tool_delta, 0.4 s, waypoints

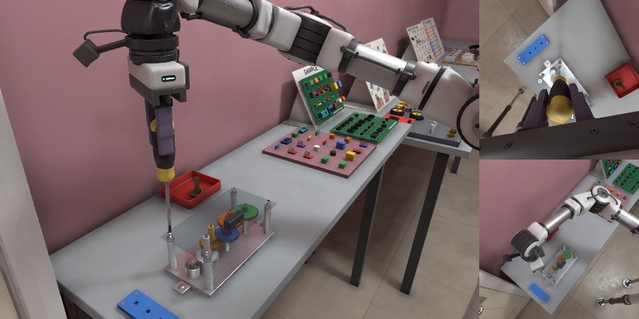R -117 219 503, -1 100 -1, -49 0 87, 33. Base. Camera 1275, 0 44 90, 100 -1 0

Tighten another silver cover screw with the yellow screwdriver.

R501500506498500561491 B499500500
